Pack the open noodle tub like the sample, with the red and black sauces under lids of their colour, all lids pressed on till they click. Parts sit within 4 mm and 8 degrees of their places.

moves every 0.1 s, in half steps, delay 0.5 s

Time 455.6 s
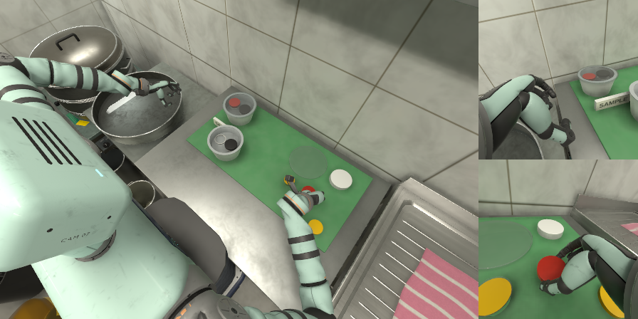C560 R561689326501587550600500498030t513509604i513567606m505537557e545660231 L433662416556580479448514416029t513489591i513432592m505463563e352588367

R424466553500470500500e494496559
R422470554501470501500e493492561
R422472554501470501500e491490562
R421474553501470501500e488488562
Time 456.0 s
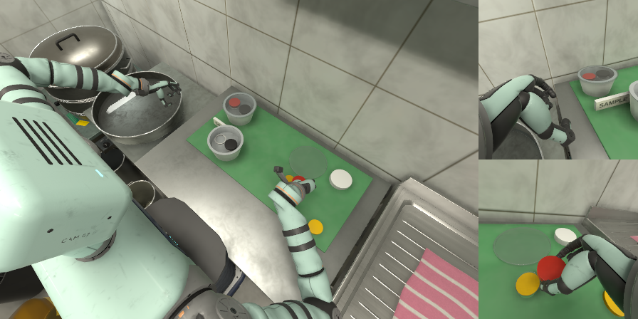C560 R549681334494587549599500513030t513509604i513567606m505537554e546659238 L433662416556580479448514416029t513489591i513432592m505463563e352588367

R421478555501470501500e486486562
R419482557501470501500e481484563
R418486555500470500500e478484563
R418488555500470500500e476482562
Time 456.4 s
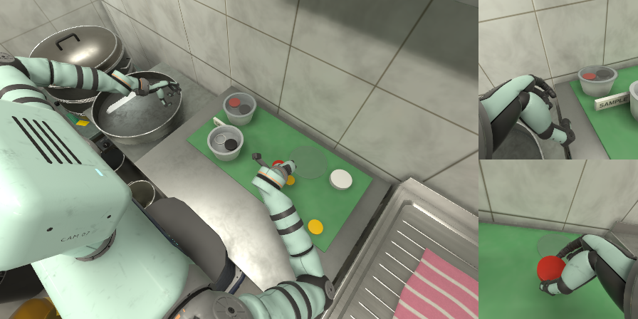C560 R531674346484587546594499534030t513509604i513567606m505537553e544658251 L433662416556580479448514416029t513489591i513432592m505463563e352588367

R419494557501470501500e473480560
R419496557501470501500e472478558
R422498554501470501500e469476555
R425502551501472501500e465478551
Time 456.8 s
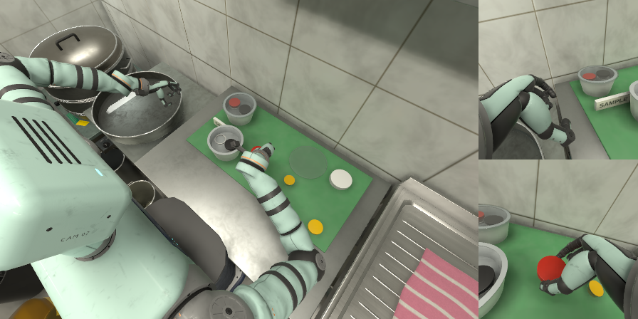C560 R513669359473587541584500555030t513509604i513567606m505538553e540655266 L433662416556580479448514416029t513489591i513432592m505463563e352588367

R437502544501478501500e467480544
R455502530501484501500
R475500517503490500500
hold
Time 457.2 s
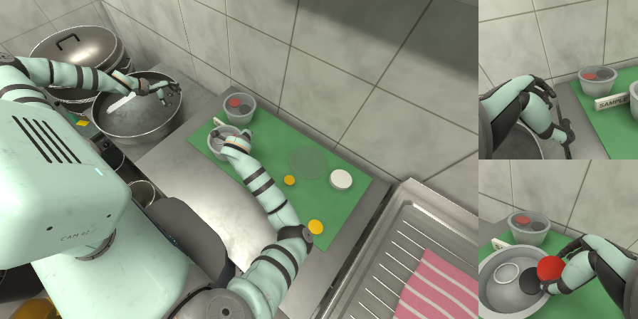C560 R494669371465587534569500573030t513509604i513567606m505538553e534651280 L433662416556580479448514416029t513489591i513432592m505463563e352588367

hold
hold
hold
R499512499500500503500
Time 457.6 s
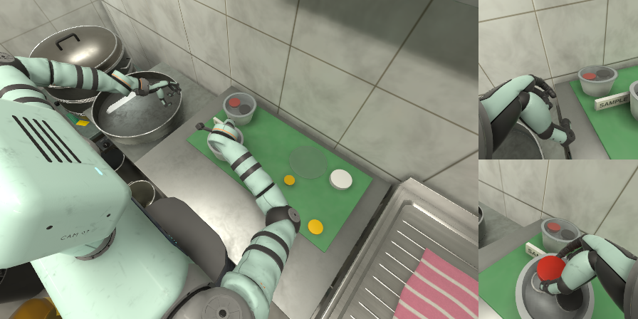C560 R479670381459587527555500584030t513509604i513567606m505538553e527647289 L433663416556580479448514416029t513489591i513432592m505463563e352588367

R500528500
R501532499
R500530497
R500522497
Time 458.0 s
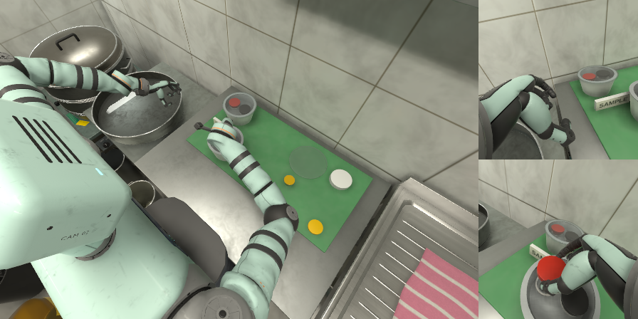C560 R478670382459587527554499584030t513509604i513567606m505538553e526646290 L434662416556580479448514416029t513489591i513432592m505463563e352588367

R500514497
R499510496
R500508497
R500504497
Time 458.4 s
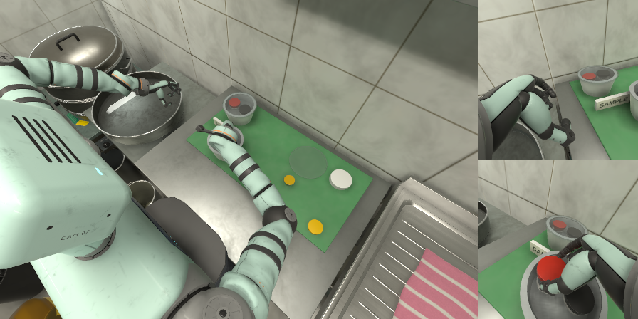C560 R478675382458587527553500585030t513509604i513567606m505538553e525648288 L433662416556580479448514416029t513489591i513432592m505463563e352588367

hold
hold
Rt500509500i500491499 L520500490500500503500t500502501i500497501
Rt500503500i500497500 L544502480501500504500t501506505i500493506
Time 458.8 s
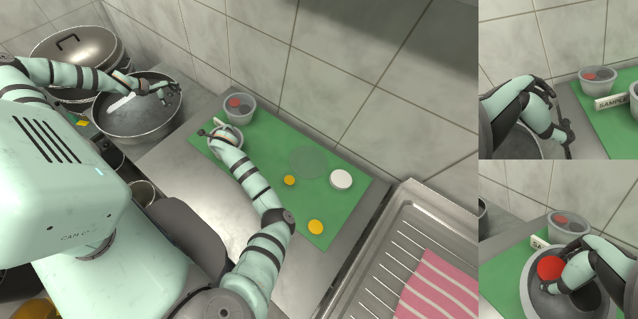C560 R478680382457587527553500585030t513509604i513567606m505538553e524650288 L433662416556580479448514416029t513489591i513432592m505463563e352588367

Rt500499500i500501500 L568504471503500506500t500506506
Rt500499500i500501500 L585506463501498507500
Rt500498500i500502500 L597506458502498509500t499502502
R500494497t500498500i500502500 L598508457502500509500t500501501
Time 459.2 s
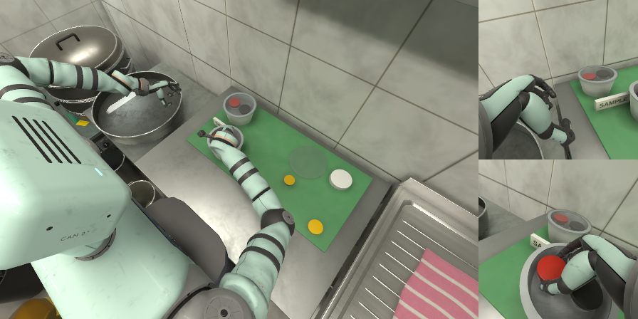C560 R478681382458587527553500584030t513509604i513567606m505538553e524651287 L433662416556580479448514416029t513489591i513432592m505463563e352588367

R500478497t500495500i500506500m500500501 L598508457502500509500
R504462496t500496500m500499505 L600508458504500510500
R519456491t500498500m500499506e521480502 L600508458504500510500
R538460485499500499500m500499506 L598508457502498509500
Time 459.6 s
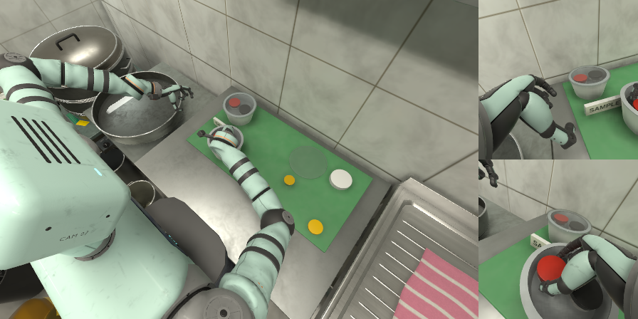C560 R478681382458587527554500584033t513508604i513568606m505538553e524651287 L447664411553582479448512415039t513495596i513425597m505463563e357592373

R565472476497500497500m500500505 L601508457504498507500e601536528
R586484470497498494500 L601508457505500509500e605528521
R597490467497498494500 L598510457504500510500e610530511
R598494465496500496500 L598514457502498509500e610528503
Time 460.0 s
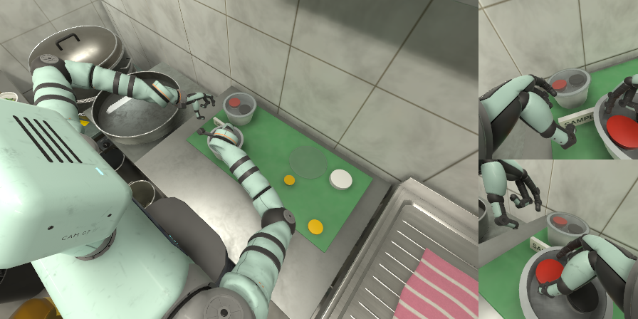C560 R478677382458587527554500584039t513504605i513573606m505537554e525649288 L470667402547586480447509415040t513496597i513425598m505463563e370601382

R597500467495500494500 L597516458502498509500e612526493
R596506469496500493500 L596520460502498509500e611524483
R596510469496500493500 L594524461504500507500e610524473
R594516467495498494500 L593528459504500507500
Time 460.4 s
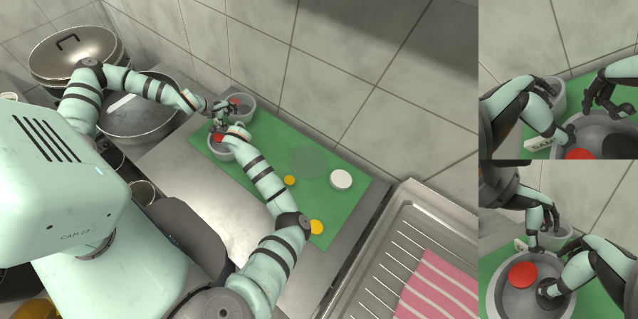C560 R492671378460588525553500585039t513503605i513574606m505536561e535646283 L492670394540590482447507415040t513496597i513425598m505463563e392609389

R594518467496500496500 L593532459504498507500
R595520468497500494500 L590536462502498509500
R594522469496500493500 L587536465502500509500
R594524469495500494500 L581534467504500507500
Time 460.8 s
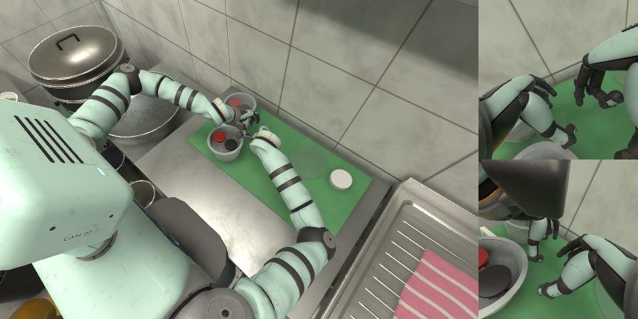C560 R515672372464590523553500585039t513503605i513574606m505536562e546643273 L514675386534593483447504415040t513496597i513425598m505463563e417614388

R594522469496500493500 L561526475504498504500
R592522471496500493500 L538516485
R591522469496500493500 L516506494
R589522471497500494500 Le512498492
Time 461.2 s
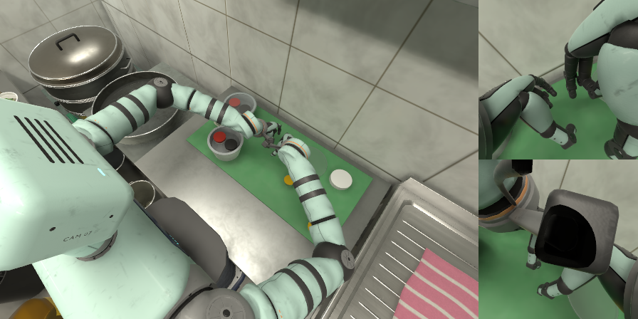C560 R536676365468592520553500585039t513503605i513574606m505536562e553640263 L535683377527595485447501415040t513496597i513425598m505463563e440620378

R586522473497500494500 L497498503500500500500
R579520474496500493500
R562514479
R539508486497500497500
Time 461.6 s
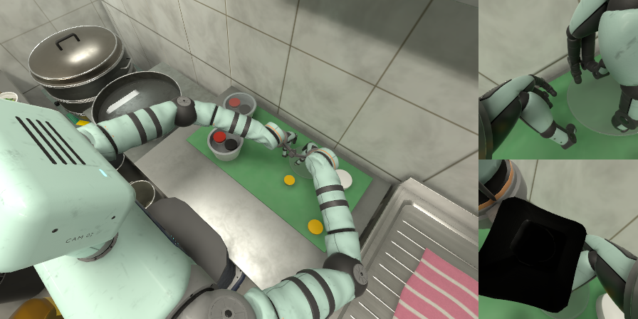C560 R558682359472595517552500585039t513503605i513574606m505536562e556638257 L550689372522597487448500415040t513496597i513425598m505463563e456625365

R517502492 L494496500
hold
hold
hold
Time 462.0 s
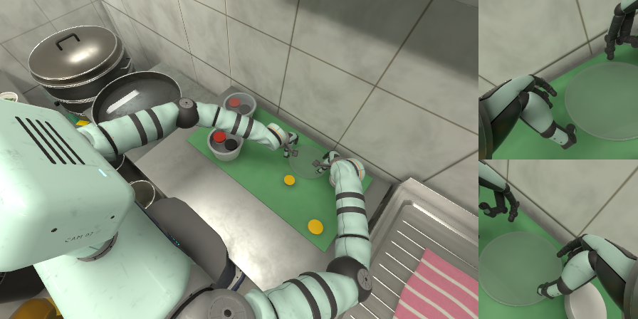C560 R578688353476596514552500586039t513503605i513574606m505537562e557637256 L550690372522597487448500415040t513496597i513425598m505463563e457624364

hold
hold
R496496501
R494494503
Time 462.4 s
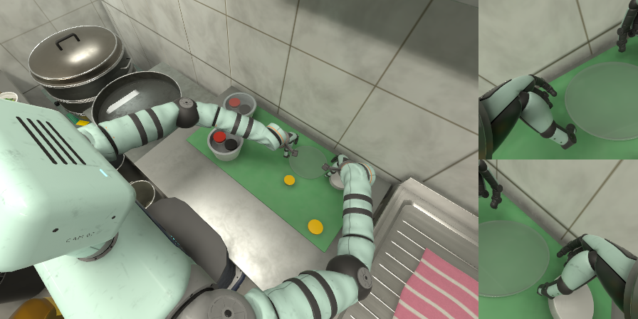C560 R584690351477596513552501586039t513503605i513574606m505536562e557637256 L550690372522597487448500415040t513496597i513425598m505463563e457624364

R493494501
hold
hold
hold
Ri500501500
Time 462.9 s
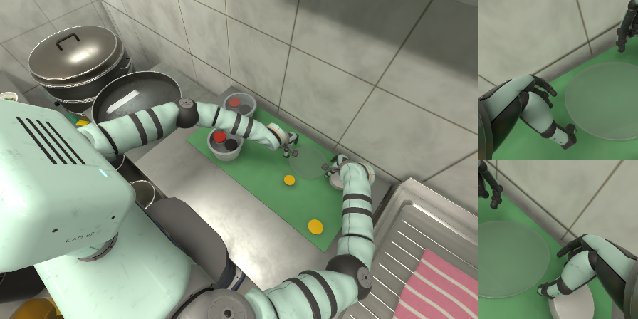C560 R584690351477596513552501586039t513503605i513574606m505537562e557637257 L550690372522597487448500415040t513496597i513425598m505463563e457624364

Rt500498500i500504500
Rt500492500i500509500
Rt500488499i500512498
Rt500489499i500510498
Rt500493499
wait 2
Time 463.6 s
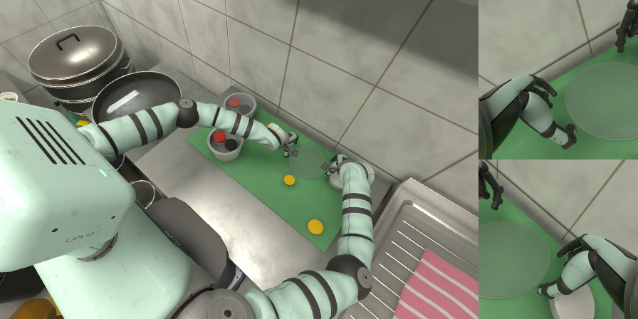C560 R584690351477596513552501586040t513503605i513576606m505537562e557637256 L550690372522597487448500415040t513496597i513425598m505463563e457624364

hold
R497502500500502497500t500504501i500491500 L496500501
R499506499t500509500 L496506501
R496508498t500511496i500492498 L496508501
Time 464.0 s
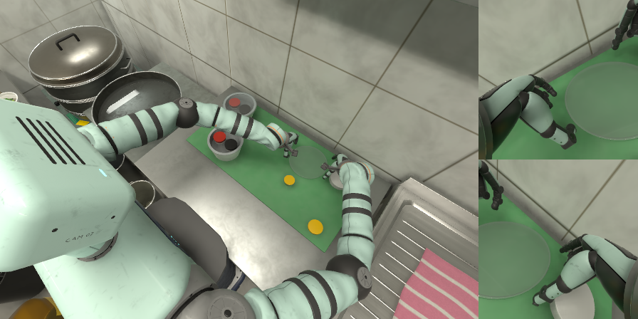C560 R584690351477596513552501586060t513490603i513589604m505536562e557637256 L550690372522597487448500415040t513496597i513425598m505463563e457624364

R496508498t500506497i500494494 L497508500
R496508498t500505494i500495494 L496508498
R497506500t500505498i500497500 L494506500
R497506500t500513498i500489499m500500499 L496506498
R494508500t498501498i500500499m500500501 L496508498
